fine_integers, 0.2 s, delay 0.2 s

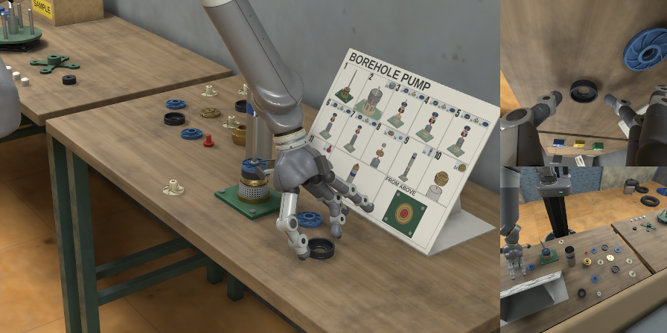R 645 -289 32, 17 -37 -91, 91 42 0, 76, tips 0 -51 176, 30 122 160, 0 48 178, -30 124 157. Base. Camera -6 -1420 806, 37 82 -44, 92 -40 2
64491,-28949,3178,14884,23385,-3196,7642,0,-5140,17601,3034,12169,15969,0,4832,17797,-3034,12422,15723,0,0,0

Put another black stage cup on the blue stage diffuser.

64507,-28916,2379,14867,23379,-3179,7592,0,-5096,17600,3034,12566,15582,0,4841,17862,-3034,12420,15747,-1,0,0
